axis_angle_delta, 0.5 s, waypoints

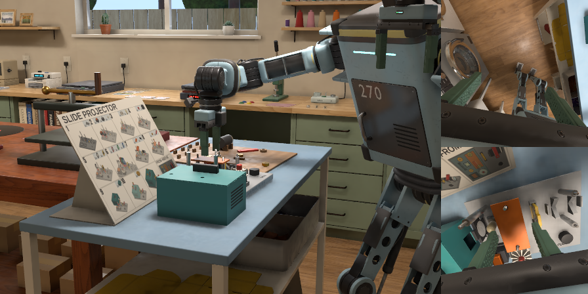R 522 -250 920, 0 0 -100, -79 -61 0, 59. L 333 314 1198, 0 0 -100, 15 -99 0, 110. Base. Camera 1175 1206 1282, -42 -88 -22, -90 43 0

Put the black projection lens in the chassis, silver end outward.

right position: -4.4 -8.0 2.0; rotation: 0.01 0.01 -1.00 17.3
left position: 0.0 0.0 0.0
base: 0.0 0.0 0.0
